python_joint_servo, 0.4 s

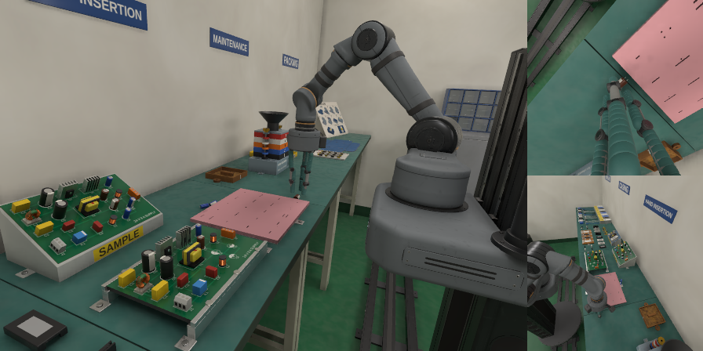R joints 95 -79 32 106 -13 48 152, 396 -259 33, 0 0 -100, 2 100 0, 30. Torso joints 661. Base. Camera 152 669 353, 36 -89 -28, -92 -39 5
arm.servo_j([1.665, -1.380, 0.565, 1.849, -0.220, 0.844, 2.655])
arm.gripper.move(0.030)
torso.move(0.661)
base.move(0.000, 0.000, 0.000)

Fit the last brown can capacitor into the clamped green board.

arm.servo_j([1.668, -1.379, 0.611, 1.850, -0.205, 0.783, 2.669])
